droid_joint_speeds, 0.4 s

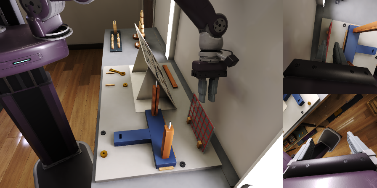R joints 12 -3 31 131 58 31 75, 320 -145 319, 16 40 -90, 67 -72 -21, 94. L joints 49 72 -15 74 31 46 86, 485 554 219, 35 -17 -92, -40 -92 1, 22. Torso joints 872. Base. Camera 749 143 602, -66 39 -64, 51 86 1

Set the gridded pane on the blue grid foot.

[0.00, 0.00, 0.02, -0.01, 0.02, -0.01, -0.02, 0.00, 0.01, 0.02, 0.00, -0.03, -0.01, 0.02, 0.00, 0.76, 0.004, 0.000, 0.000, 0.000]
